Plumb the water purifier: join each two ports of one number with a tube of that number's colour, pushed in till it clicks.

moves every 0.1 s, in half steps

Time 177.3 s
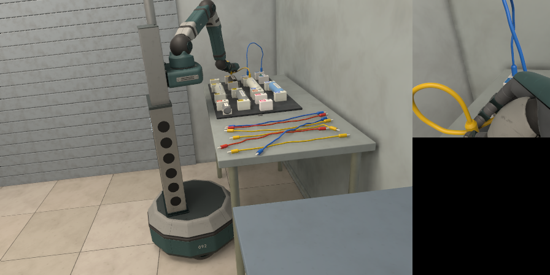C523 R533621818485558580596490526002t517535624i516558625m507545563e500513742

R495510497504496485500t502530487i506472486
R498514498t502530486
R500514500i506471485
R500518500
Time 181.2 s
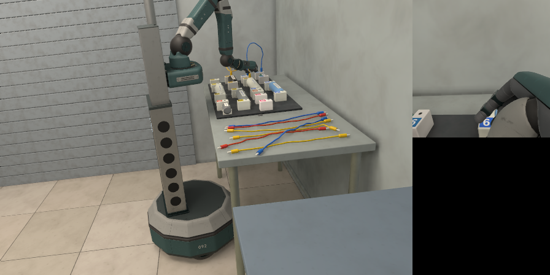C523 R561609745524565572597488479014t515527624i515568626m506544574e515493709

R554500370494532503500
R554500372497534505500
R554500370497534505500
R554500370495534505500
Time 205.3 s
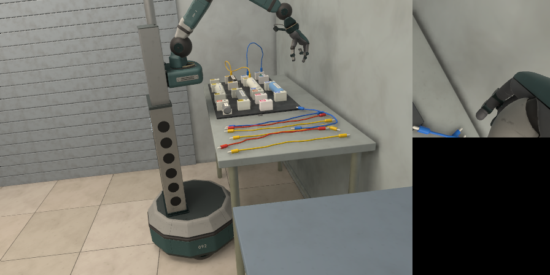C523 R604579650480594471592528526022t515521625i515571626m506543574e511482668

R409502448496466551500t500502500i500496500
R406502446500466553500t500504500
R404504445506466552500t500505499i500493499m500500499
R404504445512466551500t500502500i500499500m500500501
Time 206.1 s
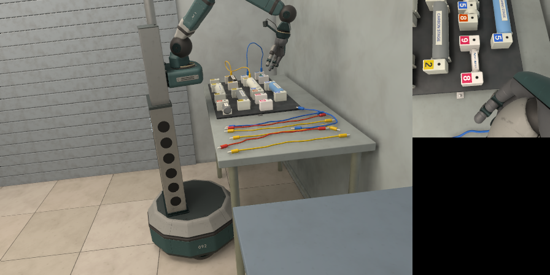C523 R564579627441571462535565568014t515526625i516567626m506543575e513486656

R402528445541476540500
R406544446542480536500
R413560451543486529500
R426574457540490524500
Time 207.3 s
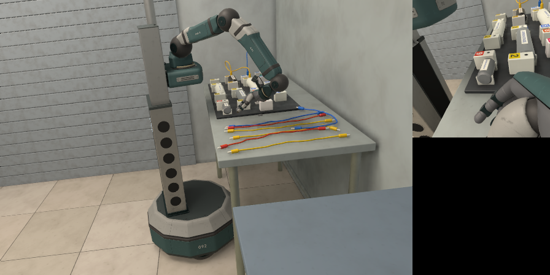C523 R525623606422562495503512599014t515526625i516567626m506543575e522526622

R475574486516502501500
R485546492510500500500
hold
hold
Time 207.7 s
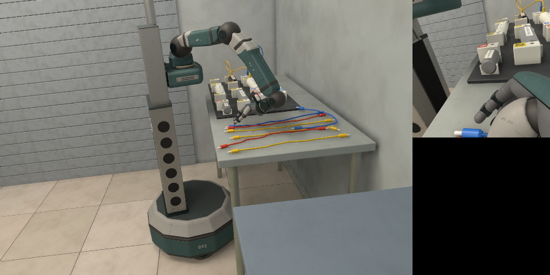C523 R522633604421561501504504600014t515526625i516567626m506543575e522537617

hold
hold
hold
R493504507t500506500i500495500
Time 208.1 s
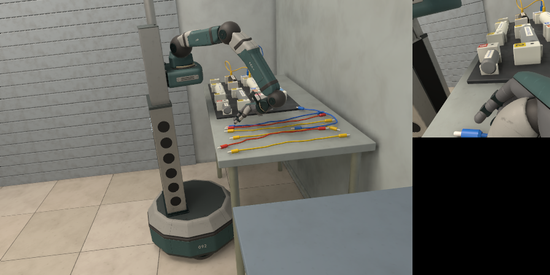C523 R522633605421561500504504600014t515527625i516567626m506543575e522537617

R486510512
R482512517502498498500t500506500i500494500
R484514515t500505500i500494500
R489516510t500505500i500494500
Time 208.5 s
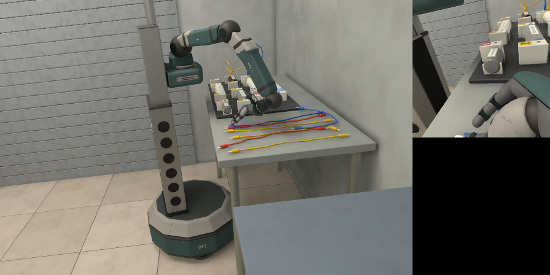C523 R519636608422562500503503600002t515534625i516559626m506543575e522535618

R494516503t500494500i500505500
R498512500t500482500i499518500
hold
Rt499485499
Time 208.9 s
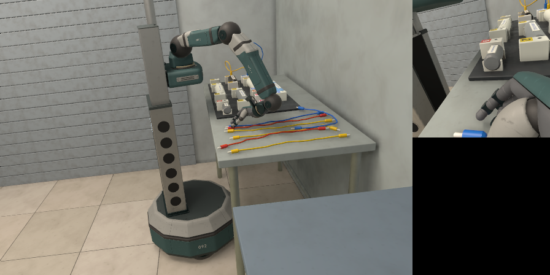C523 R518638608422562500503503600025t515519625i515574626m506543575e522537617

Rt499494499
Rt500499500
Rt500502500
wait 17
Rt500505500i500493499
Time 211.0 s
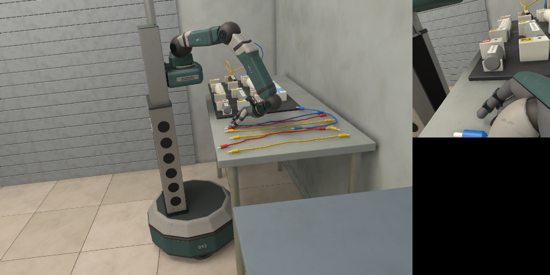C523 R518638608422562500503503600027t515517624i515576626m506543575e522537617

hold
Ri500494500
Rt500504500i500496500
hold
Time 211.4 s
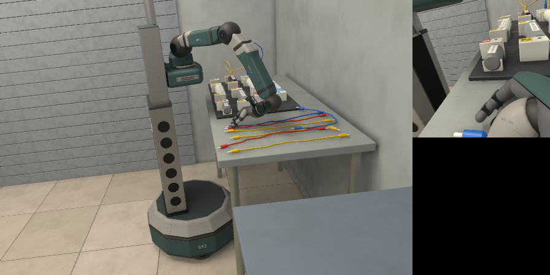C523 R518638608422562500503503600018t515523624i515568625m506543575e522537617

Rt500504500
Rt499500500i500498500
Rt500504499i501494499m500500498
Rt500501500i500498500m500500499
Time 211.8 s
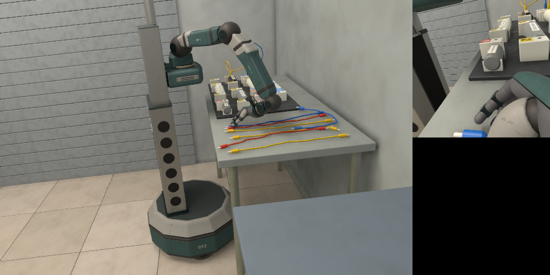C523 R518638608422562500503503600013t515526624i516564625m506543574e522537617

Rt500505499i500496499m500500499
Rt500500501i500501500m500500501
Ri500503501
hold
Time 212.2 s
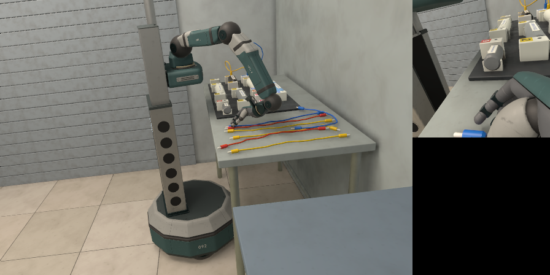C523 R518638608422562500503503600013t515526625i516566626m506543574e522537617

R500500500
R500506500
R500518500502500502500
R500522500503500504500t499505499i500495499
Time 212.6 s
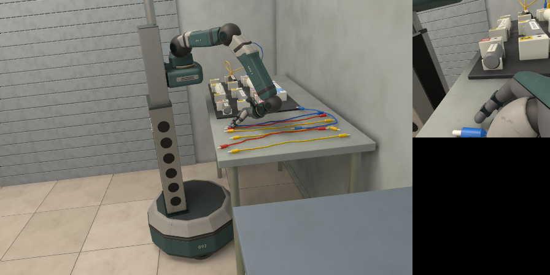C523 R519640608421562501503503600015t519526625i515567626m506543574e522538617

Rt498509498i501491498m500500498
R496510501m500500497
R494510501t494509498i500496499m500500497
Rm500500497
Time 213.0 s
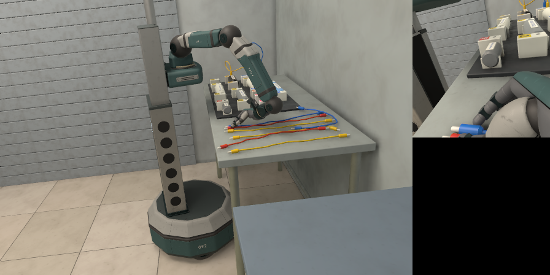C523 R519640608421561501503503600009t523528624i516560624m506543571e523541617

Rm500500497
Rm500500497
hold
Rm500500498
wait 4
Rt492507498
hold
hold
Rt492507499
hold
hold
hold
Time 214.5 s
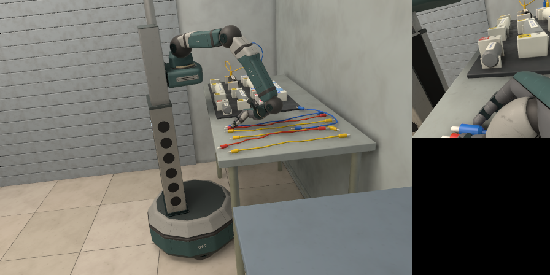C523 R519640608421561501503503600009t523528624i516560624m507544567e523541617

hold
R494508501
hold
hold
hold
hold
Rt491507498
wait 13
Ri501498499
hold
hold
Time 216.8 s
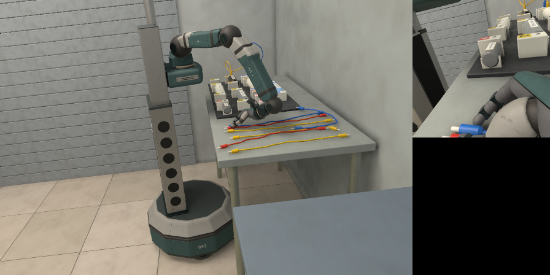C523 R519640608421561501503503600009t522528624i517560624m507544567e523541617

hold
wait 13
Rt491507499
hold
hold
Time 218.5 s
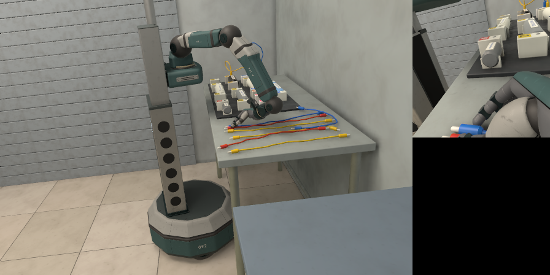C523 R519640608421561501503503600009t522528624i517560624m507544567e523541617

Rt494505499i500499500
Rt498502500
Rt500499500i500501500
hold
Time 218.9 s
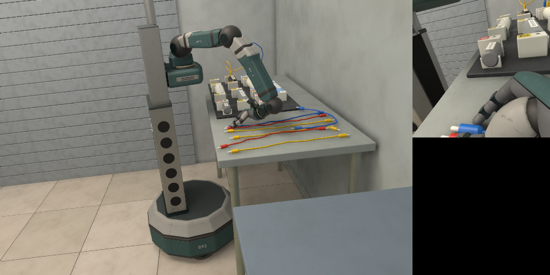C523 R519641608421561500503503600010t525527624i517561624m507544567e523541617

Rt498499500
hold
R496502499
R496494501t497500500
R496484501t496500500
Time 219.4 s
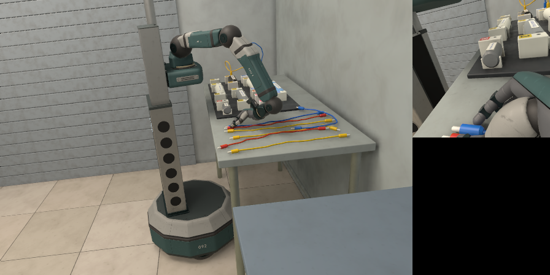C523 R519640608421561501503502600011t523526624i517561624m507544567e523540617

R498486500
Rt497500500i500502500m500500502
Rt496500500i499503501m500500504
Rt496500500i499504501m500500505
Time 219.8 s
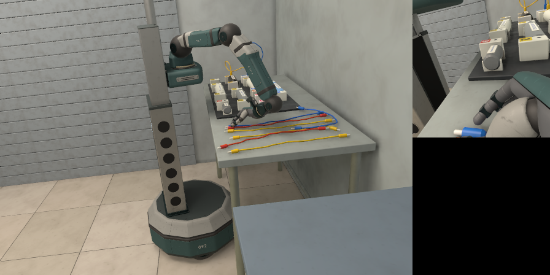C523 R519639608421561501503502600012t519526624i516564625m507543570e522539617

R502498500t496505500i499499501m500500505
R516492501502494500500t497505500
R531490505502490498500t498505500i500496500
R529502505502492498500i500497499
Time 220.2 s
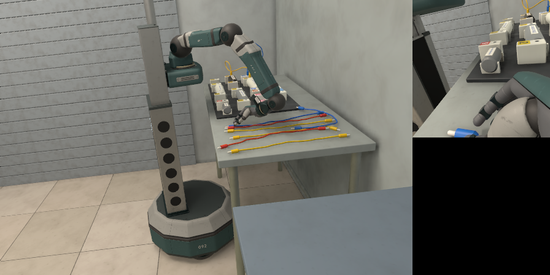C523 R523637608421562498499501600006t515531624i516562625m507543574e524539619

R519514503502494500500t500504499i500496499
R506520499t500500499i500500499
R500516500500500500500t500495500i500506500
Rt499491501i499510501
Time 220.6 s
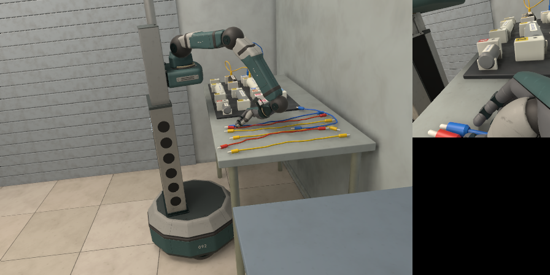C523 R524640609421561498497501600007t517532623i516563625m507543574e526543620

R496504501t498494501i499505501
R488502498500502498500t498495501
R479504497500504498500t497496501i500499500
R471504497500506500500t497496501
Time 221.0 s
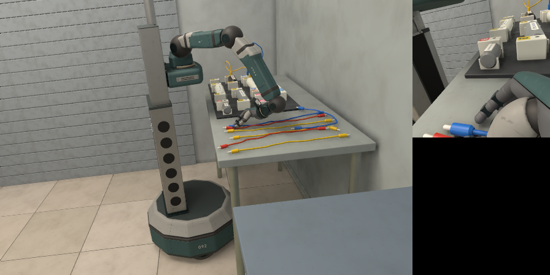C523 R522641609422562499499501600012t517528624i515567625m507543574e525541619

R471504499500506500500
R480504499500504500500t496497500
Rt495497500
R496504499
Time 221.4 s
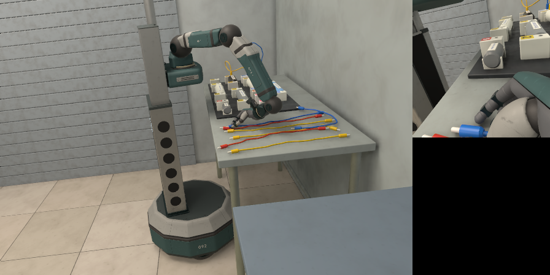C523 R519641609421562500502501600013t517527624i515567625m507543574e523540617

Rt496499500i500499500
Rt498504499i501496499
Rt498503500i500497500
Ri500497499
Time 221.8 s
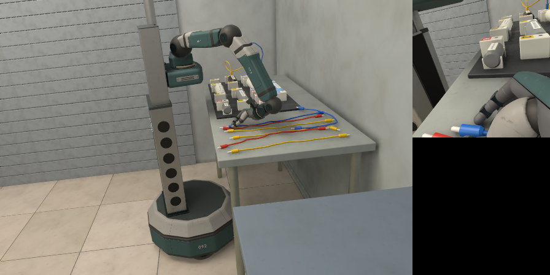C523 R519641608421562500502501600010t518529624i516564625m507543574e523540617

Rt498506499i500495499m500500497
Rt497501500i500499500m499500500
R498504498t497504499i500497500m499500500
Rt497500500i500502501m500500502
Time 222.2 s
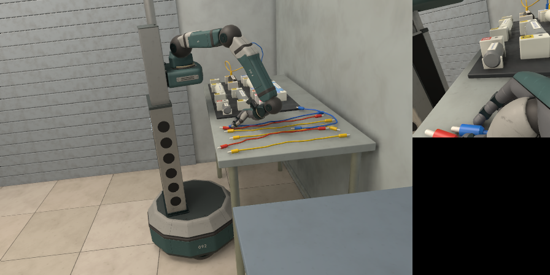C523 R519641608421562501502501600006t518531624i516561625m506543573e523540617

Rt497499501i500502501
Rt496498501
R498504500t496503500i500496500
Rt496504500i500495500
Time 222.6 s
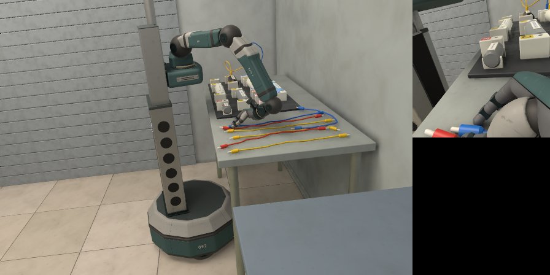C523 R519641608421562500502501600006t519531625i516561626m506543574e523540617

Rt496505500i500494500
Rt496500500i500495500
Rt497504499i501496499
Rt497510497i502491497m500500498
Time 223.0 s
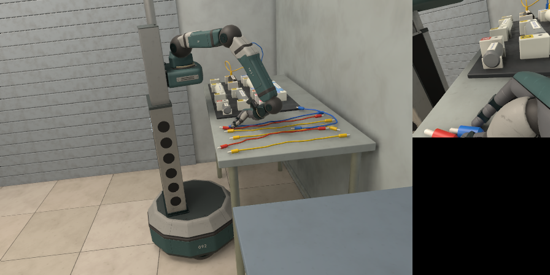C523 R519641608421562500502501600003t519532625i516557626m506543574e523540617

R496504499t497514496i502488496m500500497
Rm500500497
Rm500500497
Rm500500497
Rm500500497
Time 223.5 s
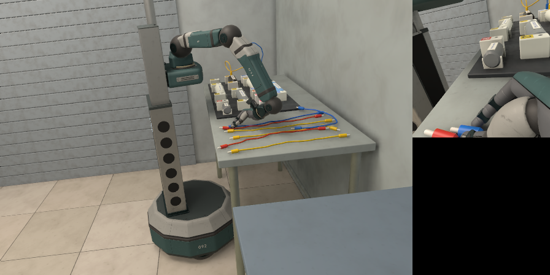C523 R519641608421562501502501600002t519533625i516556626m507544569e523540617

Rm500500497
hold
Rm500500497
hold
Rm500500497
hold
R496500501t497515495i502487495m500501498
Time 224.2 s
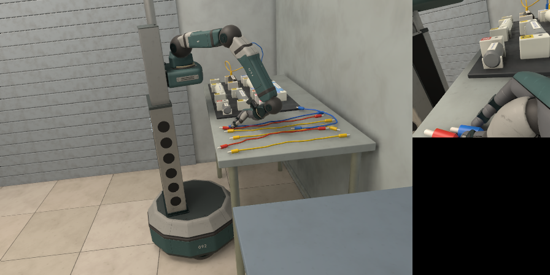C523 R519641608421562501502501600002t519533625i516556626m507544564e523540617

R496484503t498518494i503483493
R500462510498498498500t498519494
R511440541491490495500
R520426574485482492500
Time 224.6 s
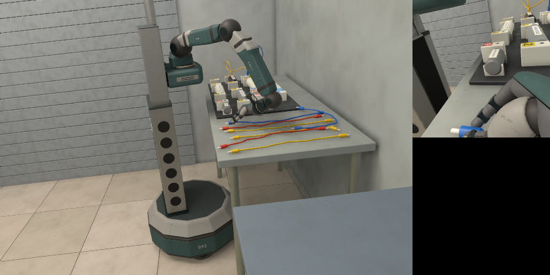C523 R519634611422563497499504600001t518535625i516556626m507545563e523531620

R526422599478476489500
R525424607476474488500
R524428612475472482500
R525432616474470476500
